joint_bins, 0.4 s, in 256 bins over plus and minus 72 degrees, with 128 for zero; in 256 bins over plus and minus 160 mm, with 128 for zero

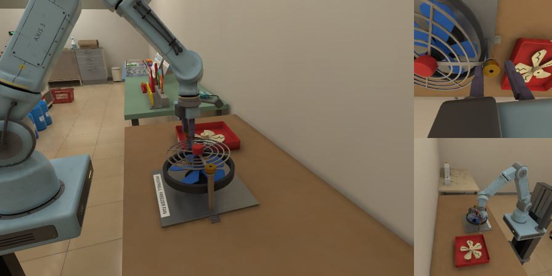R joints -18 28 -17 113 0 47 149, 514 40 141, 0 0 -100, -21 98 0, 35. Torso joints 522. Base. Camera 356 -621 429, 28 87 -41, 95 -31 -2

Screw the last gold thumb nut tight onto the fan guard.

140 128 143 125 117 128 80 125 128 128 128 128
